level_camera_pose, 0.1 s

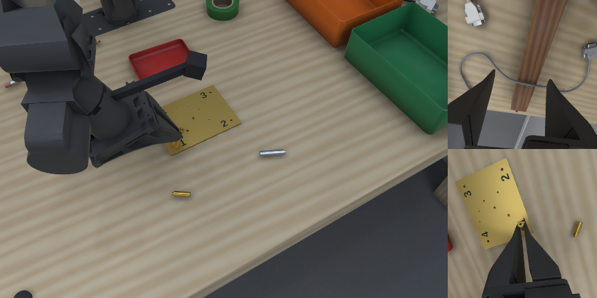R -72 481 355, 37 92 15, 35 1 -94, 7. L 490 409 664, -1 100 7, 85 -2 53, 75. Camera 515, -1 83 56, 100 1 0
R482620339537592515535501406007 L623602416499600507585498553075

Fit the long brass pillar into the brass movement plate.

R481620338543589517535501406000
